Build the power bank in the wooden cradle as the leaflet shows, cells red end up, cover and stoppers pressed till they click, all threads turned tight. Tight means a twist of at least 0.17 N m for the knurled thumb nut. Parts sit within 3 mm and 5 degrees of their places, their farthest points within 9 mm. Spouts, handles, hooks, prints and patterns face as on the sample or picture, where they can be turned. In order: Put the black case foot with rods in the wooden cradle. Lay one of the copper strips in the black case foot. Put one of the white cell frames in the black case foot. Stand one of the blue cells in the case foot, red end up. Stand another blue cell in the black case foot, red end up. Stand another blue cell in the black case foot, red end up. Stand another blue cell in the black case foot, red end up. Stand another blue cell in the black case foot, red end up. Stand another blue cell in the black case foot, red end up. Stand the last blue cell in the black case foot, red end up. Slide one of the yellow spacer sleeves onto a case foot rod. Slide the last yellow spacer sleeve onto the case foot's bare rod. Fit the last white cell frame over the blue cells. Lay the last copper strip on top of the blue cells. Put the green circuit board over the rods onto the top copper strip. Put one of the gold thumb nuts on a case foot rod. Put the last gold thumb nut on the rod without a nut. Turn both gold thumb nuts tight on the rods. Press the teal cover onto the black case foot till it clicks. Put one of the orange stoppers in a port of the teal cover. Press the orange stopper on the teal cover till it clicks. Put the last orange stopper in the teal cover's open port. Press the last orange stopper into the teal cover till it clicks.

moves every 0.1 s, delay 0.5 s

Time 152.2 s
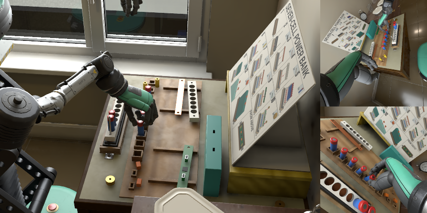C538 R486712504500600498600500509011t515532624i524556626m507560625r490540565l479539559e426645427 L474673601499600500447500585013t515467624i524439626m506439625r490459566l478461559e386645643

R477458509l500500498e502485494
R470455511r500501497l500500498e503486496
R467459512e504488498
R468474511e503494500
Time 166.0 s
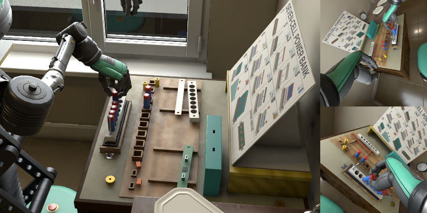C538 R468699522499600498600501508010t515532624i524557625m506558625r490542556l478542551e432644436 L474673600499600500447500585013t515467624i524439626m506439625r490459566l478461559e386645643

R500506500
R500505500
R499505500
hold
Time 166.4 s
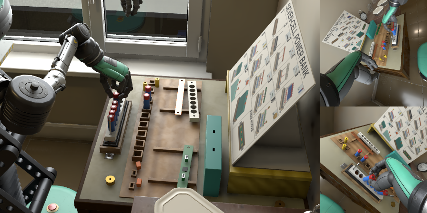C538 R468701522498600496600503508010t515532624i524557625m506558625r490542556l478542551e432644437 L474673601499600500447500585013t515467624i524439626m506439625r490459566l478461559e386645643

hold
hold
hold
Rt501509497i498495498m500494497r500501500
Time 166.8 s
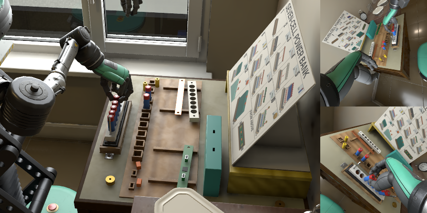C538 R469704522497600496600503508010t515532624i524557625m506558625r490542556l478542551e432646437 L474673601499600500447500585013t515467624i524439626m506439625r490459566l478461559e386645643

R500499500t500503499i499498499m500498499
R500498500t500499500i500501500m500501500r500499500
R500496500t500499500i501502500m500502500r500499500
R501490501t500499500i501502500m500502500
R503484502t500498500i500502500m500502500
R513485508t500495500i500507500m500507500r500500501l500499501e508491508
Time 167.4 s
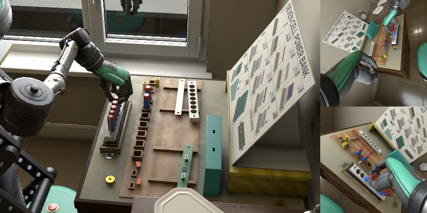C538 R468705522498600496600503508011t515532624i524557625m506558625r490542556l478542551e432646437 L474673601499600500447500585013t515467624i524439626m506439625r490459566l478461559e386645643

R525490516t500492500i500511500m500511500r500498503e511492517
R534497522501499499500t500494500i500510500r500499506l501498505e511496524
R537503523r500499504l500499503e509499526
R534507521501500499500r500500503l501499506e507501526
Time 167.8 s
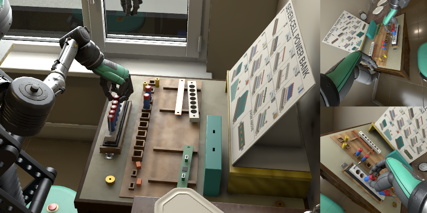C538 R469703522498600497600503508015t515530624i525559625m506560626r490542556l478542551e432645437 L474673601499600500447500585013t515467624i524439626m506439625r490459566l478461559e386645643

R527509517r500500502l500499504e505502523
R516513510501500498500l501499504
R506514503r500500502l500500502
R501509500r500500502
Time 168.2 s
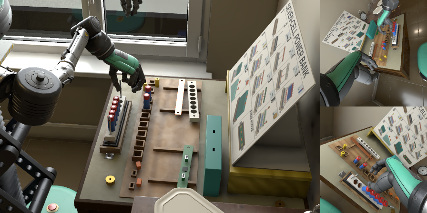C538 R478698528498600497600502509031t515523624i525569625m506569625r490540559l478541552e436643444 L474673600499600500447500585013t515467624i524439626m506439625r490459566l478461559e386645643

Rl500500501
Rr500500502
hold
R500501500t500502501i499498501m500497500
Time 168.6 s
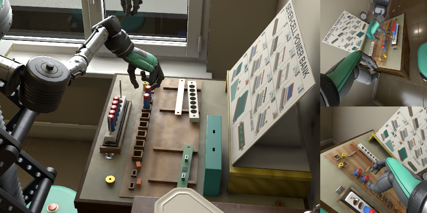C538 R489702536499600498600501509034t515522624i524571625m506571626r490540563l479539558e438643453 L474673601499600500447500585013t515467624i524439626m506439625r490459566l478461559e386645643

R500506500t500504501i499496501m500494500
R500512500500500501500i499495500
R500514499t500505500i500493500m500494500
R500513499t500506500i500493500m500494500
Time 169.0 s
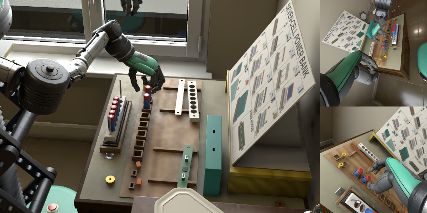C538 R490705536500600498600500509034t515522624i524571625m506571626r490540565l479539560e438645454 L474673601499600500447500585013t515467624i524439626m506439625r490459566l478461559e386645643

R499510500t500506500i500494500m500494500
R500506500t500505500i500493500m500494500
R500502500t500505500i500493500m500494500
R500501500t500502499i500497499m500499499
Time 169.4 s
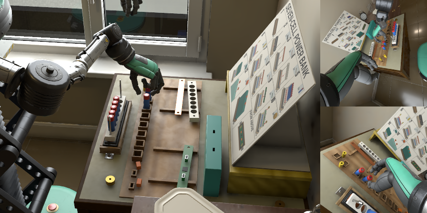C538 R490709535499600498600501509024t515526625i523566626m506565626r490540566l479539560e437646454 L474673601499600500447500585013t515467624i524439626m506439625r490459566l478461559e386645643

Rt500507498i499497498m500498498l500500499
Rt501513496i499495497m499496497r500500497l501500497
Rt501516495i499493497m499493497
hold
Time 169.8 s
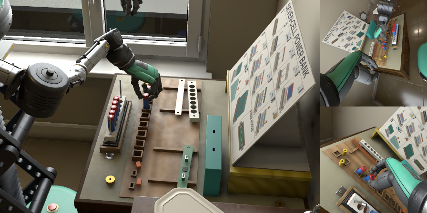C538 R490712535499600498600501509014t515531625i524559626m506559626r490540566l479539560e436648455 L474673601499600500447500585013t515467624i524439626m506439625r490459566l478461559e386645643

R500499500r500500497l501500497
R500491500i498493498
R499482499r500500497
R493474497r499500497l500500498e504488491
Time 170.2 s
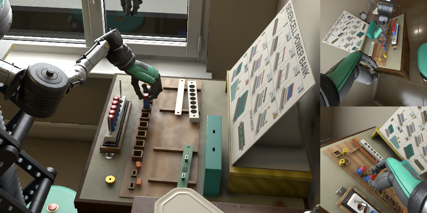C538 R490712536499600498600501509011t515533624i524558625m506559625r491540564l479539557e436648455 L474673601499600500447500585013t515467624i524439626m506439625r490459566l478461559e386645643

R484472494e502488486
R472477490e498493481
R463485487500500500500i498492497r500501498l500501498e495497478
R462491486
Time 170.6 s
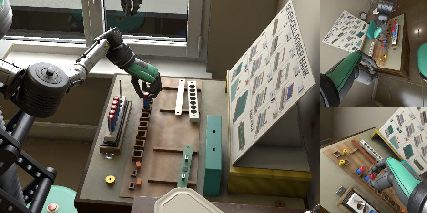C538 R489710536499600498600501509010t515533624i524558625m506558625r491540561l480539555e436647455 L474673601499600500447500585013t515467624i524439626m506439625r490459566l478461559e386645643

R467493487
R477500491
R487506495t502514496r500501499l500501499
R495506499
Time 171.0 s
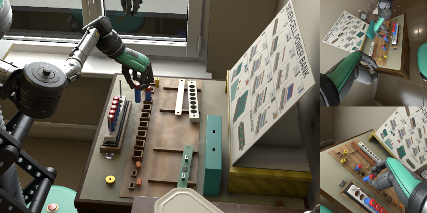C538 R481700532499600498600501509010t515533624i524558626m506559625r490540559l479539553e437643449 L474673601499600500447500585013t515467624i524439626m506439625r490459566l478461559e386645643

hold
R500500500r499502499l500501500
hold
hold
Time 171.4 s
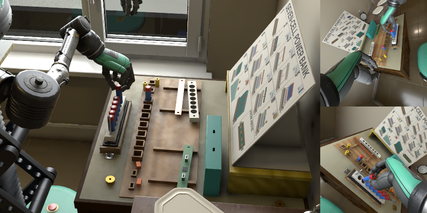C538 R469698528500600499600501509010t515533624i524558626m506558625r490541557l479540552e434644441 L474673600499600500447500585013t515467624i524439626m506439625r490459566l478461559e386645643

hold
R500500500
R501501500
R501502500501500500500
R500503500
R500504500
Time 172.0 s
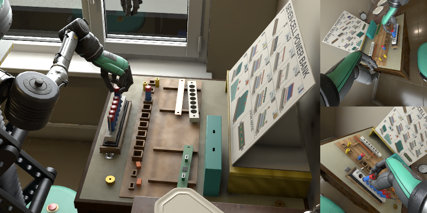C538 R468699527499600498600501509010t515533624i524558626m506558625r490543556l478542551e434645441 L474673600499600500447500585013t515467624i524439626m506439625r490459566l478461559e386645643

R500505500
R500505500
R499505500
R499506500
R500506500
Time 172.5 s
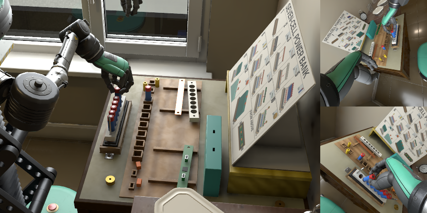C538 R469700528499600499600501509010t515533624i524558626m506558625r490543556l478542551e434645441 L474673601499600500447500585013t515467624i524439626m506439625r490459566l478461559e386645643

R500504500
hold
hold
hold
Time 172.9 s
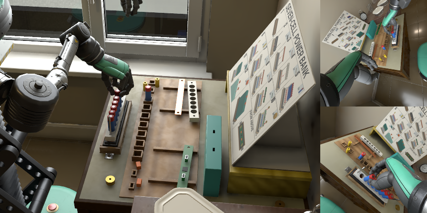C538 R469702528499600499600501509010t515533624i524558626m506558625r490543556l478542551e433646441 L474673601499600500447500585013t515467624i524439626m506439625r490459566l478461559e386645643

Rt501507498i499496499m500497499
R500499500t500501500i500499500m500499500
R500498500t500499500i500501500m500501500
R500496500t500498500i500502500m500502500
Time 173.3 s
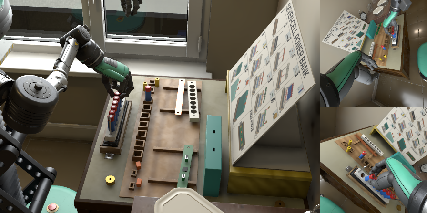C538 R469704528499600499600501509010t515533624i524558626m506558625r490543556l478542551e433647441 L474673601499600500447500585013t515467624i524439626m506439625r490459566l478461559e386645643

R500487500t500498500i500502500m500503500e504492499
R503479502t500498500i500503500m500503500
R513478511t500492500i500509500m500508500r500498504l501498502
R525483521i500510500m500509500r500499504l500499503
R535492530r500498507l501498506
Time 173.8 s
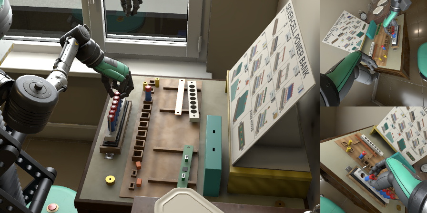C538 R469704528499600499600501509013t515531625i524559626m506559626r490543556l478542551e433647441 L474673601499600500447500585013t515467624i524439626m506439625r490459566l478461559e386645643

R540502533499500500500m501504500l500500504
R537511530r500500504e507498539
R530517524r500500502l500500502e503501533
R517520514r500500502e500505521
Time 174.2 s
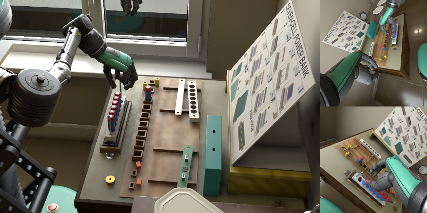C538 R472696531499600499600501509024t515527625i524565626m506565625r490542558l478541552e435644443 L474673600499600500447500585013t515467624i524439626m506439625r490459566l478461559e386646643

R506520505
R501512500r500500502l501500501
R500505499r500499501
hold
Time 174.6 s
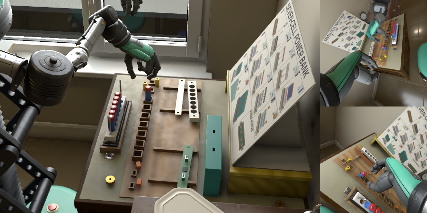C538 R488698544498600498600502509033t515523625i524571626m506571626r490541563l478540557e439642458 L474673601499600500447500585013t515467624i524439626m506439625r490459566l478461559e386645643

Rl500499501
R500501500t500504500i500495500m500497500
R500506500t500506500i500493500m500495500
R500511499500500499500i500493500m500494500
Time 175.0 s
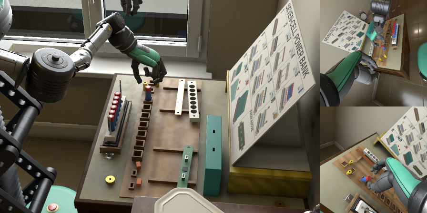C538 R491704546499600498600501509034t515523625i524571626m507571626r490541566l478540558e439645464 L474673600499600500447500585013t515467624i524439626m506439625r490459566l478461559e386646643

R500514499t500505500i500493500m500494500
R500513500t500505500i500493500m500494500
R499509500i500493500m500494500
R500505500t500505500i500492499m500494500
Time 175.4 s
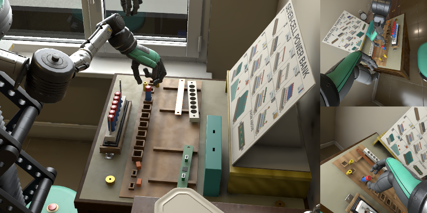C538 R491705546499600498600501509030t515524625i524569626m507570626r490540566l478539559e439645464 L474673601499600500447500585013t515467624i524439626m506439625r490459566l478461559e386645643

R500503500t500501500i500492499m500494500
Rt500505499i499497499m500498499
Rt501511496i498497498m499497497r500501498l501500498
Rt502517494i498495497m499495496r500500497
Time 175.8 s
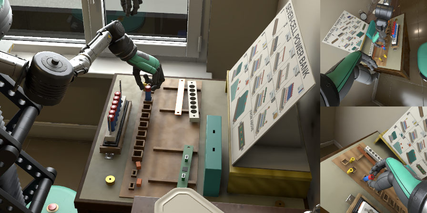C538 R491711546500600498600500509016t515531625i524560626m507562626r490540566l478539559e438647465 L474673601499600500447500585013t515467624i524439626m506439625r490459566l478461559e386645643

R500501500l501501497
Ri498492497m500493497r500500497
R500498499t501513496r500500497l501501497
R499490499
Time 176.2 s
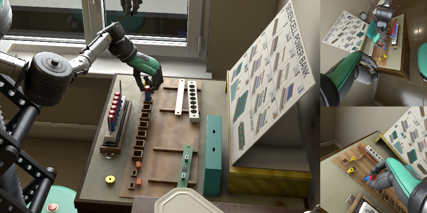C538 R491712546500600498600500509012t515531625i524555626m507559626r490540566l478539559e437648465 L474673601499600500447500585013t515467624i524439626m506439625r490459566l478461559e386645643

R500479500r500500497l500500498
R500470500l500500498e506486496
R499465499e507483495
R494463497r500501497l500501498e506484492
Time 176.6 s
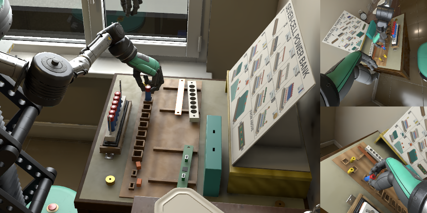C538 R491712546500600498600500509010t515534624i524557626m506560625r490540562l479540556e437648465 L474673601499600500447500585013t515467624i524439626m506439625r490459566l478461559e386645643

R488463494500500501500
R478467487
R469471482r500501499l500501499
R463478478
